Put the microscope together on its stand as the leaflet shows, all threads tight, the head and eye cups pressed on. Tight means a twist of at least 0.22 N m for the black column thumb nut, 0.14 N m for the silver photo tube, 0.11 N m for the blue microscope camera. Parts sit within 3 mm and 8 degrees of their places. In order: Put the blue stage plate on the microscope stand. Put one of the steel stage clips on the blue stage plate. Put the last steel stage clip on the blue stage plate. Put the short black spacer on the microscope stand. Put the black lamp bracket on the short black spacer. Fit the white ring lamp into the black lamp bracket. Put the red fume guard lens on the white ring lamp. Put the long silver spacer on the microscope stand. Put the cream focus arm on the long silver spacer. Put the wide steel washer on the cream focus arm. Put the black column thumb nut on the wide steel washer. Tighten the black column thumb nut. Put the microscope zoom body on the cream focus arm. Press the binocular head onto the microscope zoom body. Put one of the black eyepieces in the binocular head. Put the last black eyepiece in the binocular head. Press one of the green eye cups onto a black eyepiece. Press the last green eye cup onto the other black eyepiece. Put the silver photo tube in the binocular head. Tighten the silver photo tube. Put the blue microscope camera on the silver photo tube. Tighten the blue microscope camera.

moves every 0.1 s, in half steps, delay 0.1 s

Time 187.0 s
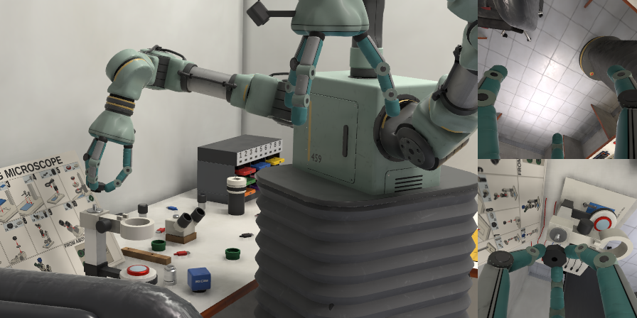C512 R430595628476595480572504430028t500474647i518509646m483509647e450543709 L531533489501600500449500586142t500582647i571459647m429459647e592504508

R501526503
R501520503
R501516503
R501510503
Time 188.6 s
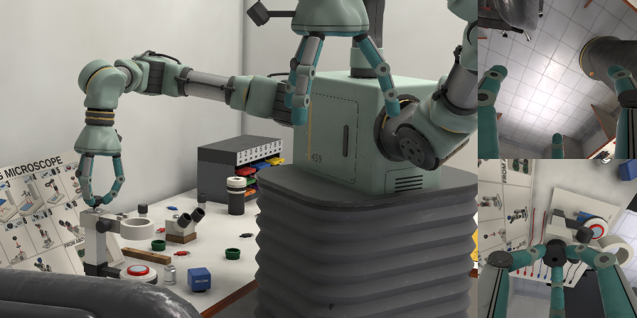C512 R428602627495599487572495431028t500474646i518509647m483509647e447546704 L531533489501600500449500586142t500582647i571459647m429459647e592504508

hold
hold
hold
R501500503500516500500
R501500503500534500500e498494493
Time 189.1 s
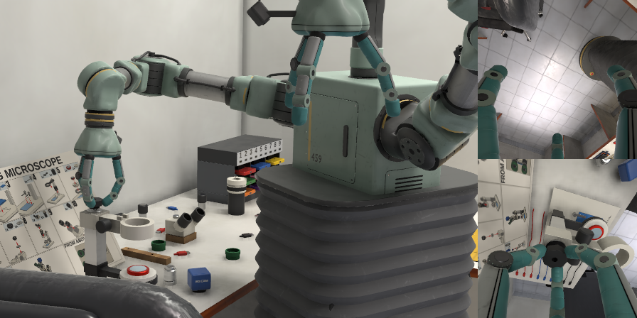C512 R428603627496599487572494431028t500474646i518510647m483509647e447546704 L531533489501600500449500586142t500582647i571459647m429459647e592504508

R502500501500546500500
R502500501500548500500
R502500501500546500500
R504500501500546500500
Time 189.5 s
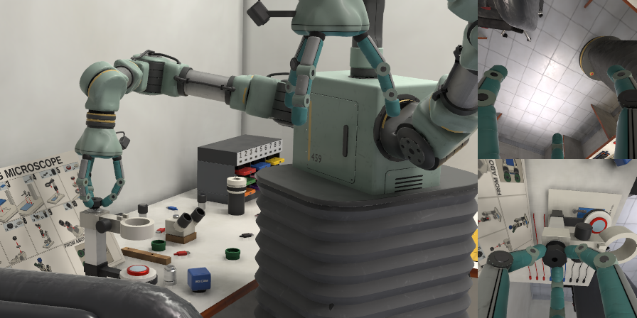C512 R428603627493599488555494416028t500474646i518509647m483509647e447545703 L531533489501600500449500586142t500582647i571459647m429459647e592504508

R504500501500548500500
R504500501500546500500
R504500501500532500500
hold
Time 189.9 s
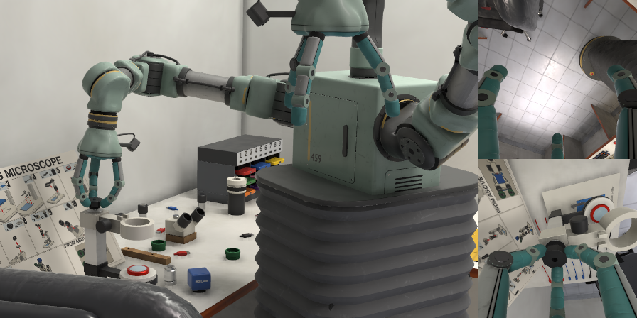C512 R428603627490599491529494404028t500474646i518509646m483509647e447546702 L531533489501600500449500586142t500582647i571459647m429459647e592504508

hold
hold
Rt500514494i487491493m514488492
R503500503501500498500t500505498i495497498m505496498
R500500504510500487500t500499500i501500500m499500500
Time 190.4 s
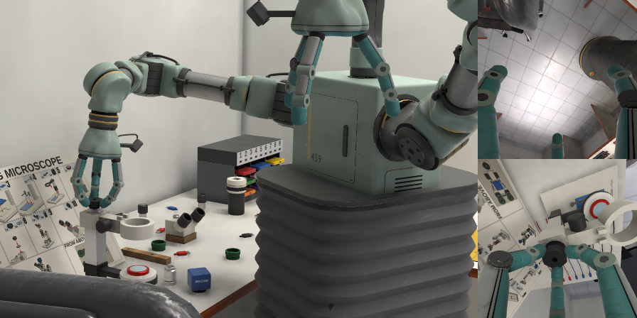C512 R428603627489599492522494403028t500474646i518509647m483510647e446546702 L531533489501600500449500586142t500582647i571459647m429459647e592504508

R497500507517492479500t500498500i502501500m498501500
R497500507518456481500t500497500i503501500m498501500
R498500506512414492500t500495500i504501500m497501499
R500498504503386497500t500495500i508503499m491505499
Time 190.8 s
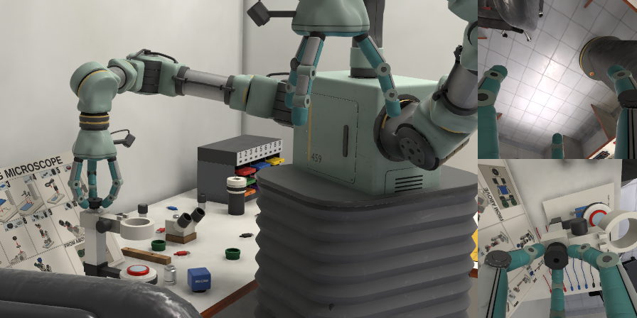C512 R427603628499600499536500407035t500471646i521512647m480512648e445544697 L531533488501600500449500586142t500582647i571459647m429459647e592504508

R500498504500376500500t500498500i507504499m490506498
R501496503500374500500t500501500i504503500m493504499
R501498503502372501500m498501500
R502496501500372500500m501499500
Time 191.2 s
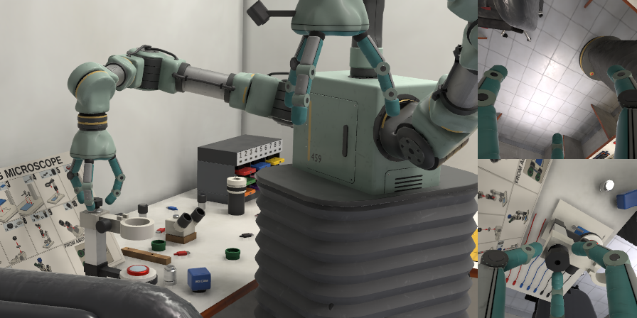C512 R427603628500600500590500457048t500469646i527515646m471516646e446542697 L531533489501600500449500586142t500582647i571459647m429459647e592504508

R500498500500374500500
R502496501500374500500
R502496501500374500500
R503498503500374500500
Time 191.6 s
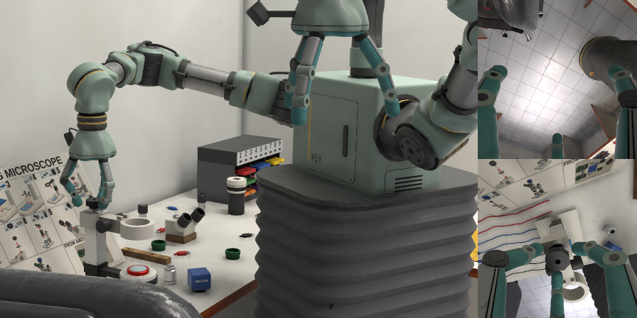C512 R427603628500600500594500534047t500469646i527516647m472516646e446539696 L531533489501600500449500586142t500582647i571459647m429459647e592504508

R501498503500374500500
R501498503500372500500
R501496503500372500500e503482493
R501498503500374500500
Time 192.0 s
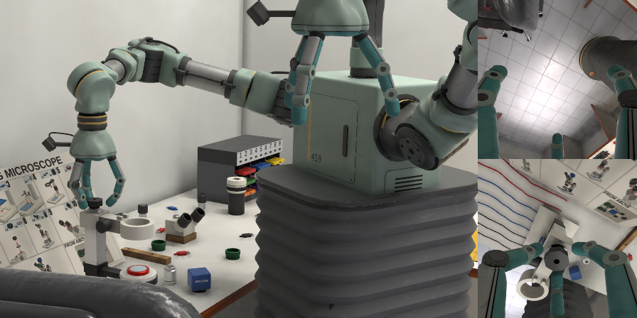C512 R427603628500600500543500590047t500469646i527516647m472515646e447537696 L531533489501600500449500586142t500582647i571459647m429459647e592504508

R501496503500374500500
R502498501500374500500
R502498501500372500500
R502498501500374500500
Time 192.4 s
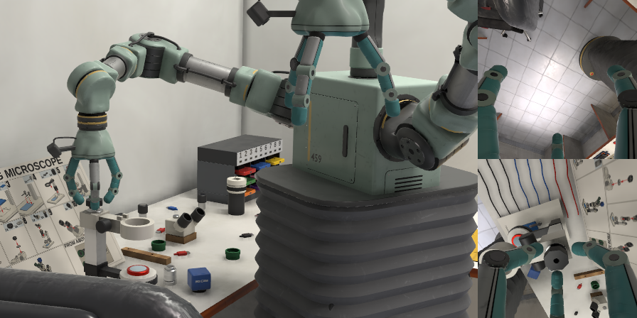C512 R427603628500600500466499594047t500469646i527516647m472515646e447534695 L531533489501600500449500586142t500582647i571459647m429459647e592504508

R503498503500374500500
R503498503500374500500
R501496503500372500500
R501498503500372500500
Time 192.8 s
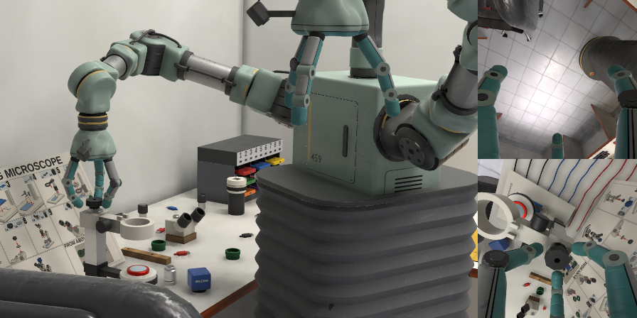C512 R427603628499600500410499543047t500469646i527516647m472515646e448532695 L531533489501600500449500586142t500582647i571459647m429459647e592504508

R501498503501380498500
R502498501500418500500
R502496501500460500500
hold
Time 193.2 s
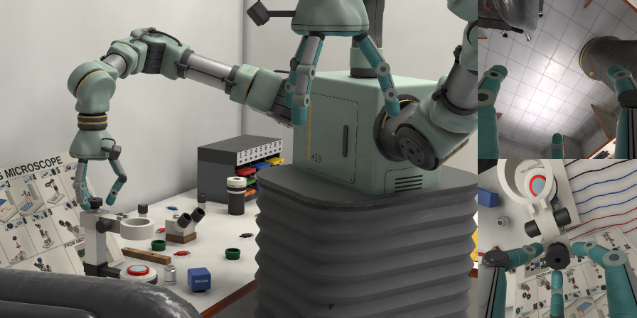C512 R427603628500600500402500480047t500469646i527516647m472515646e448531695 L531533489501600500449500586142t500582647i571459647m429459647e592504508

R501498503t500503501i496498500m503499501
R501498503500500500500t500504501i495497500m504498501
Rt500504500m504498500
Rt500506500i495497500m505497500
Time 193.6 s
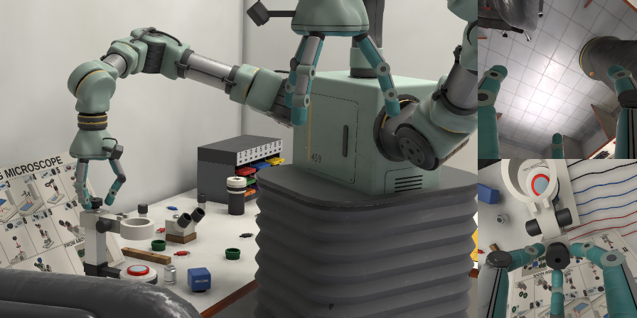C512 R427603629500600500402500478040t500472647i524514647m475514647e448531695 L531533489501600500449500586142t500582647i571459647m429459647e592504508

Rt500506500i495497500m505497500
Rt500505500i499500500m505497500
Rt500500499m505497500
Rt500500499m505497499
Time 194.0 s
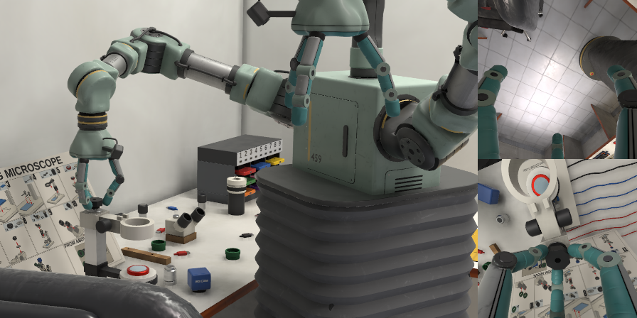C512 R427603628500600500402500478033t500477647i522513647m480511647e448531695 L531533489501600500449500586142t500582647i571459647m429459647e592504508

Rt500507497i490494496m508496496
Rt500513496i484490493m513493493
R502498501500508500500t500514495i483489492m514492493
R502496501500544500500m513492493
R502496501500586500500
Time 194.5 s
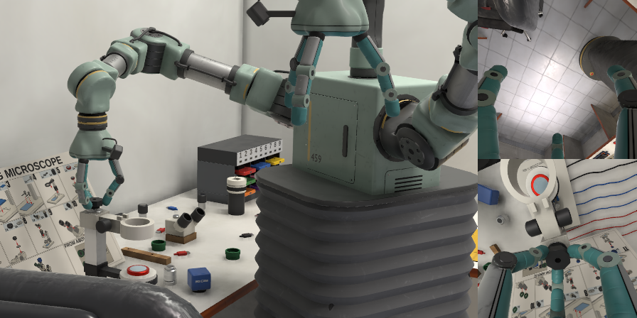C512 R427603629500600500402500481029t500478646i521512647m482511646e448531695 L531533489501600500449500586142t500582647i571459647m429459647e592504508

R502498501500616500500m513491493e497504497
R502498501499626502500
R500498500499628502500
R499498502499628502500t500514495i483490492
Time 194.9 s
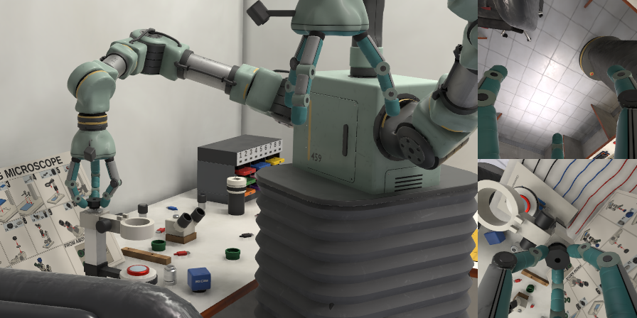C512 R427603628500600500412500548029t500478647i521512647m482511646e448531695 L531533489501600500449500586142t500582647i571459647m429459647e592504508

R499498502500628500500t500515494i482489491m516489491
R499498502500628500500t500517492i480487489m518488489
R499498502500628500500t500518492i479487489m519488489
R499498502499628502500i480487489
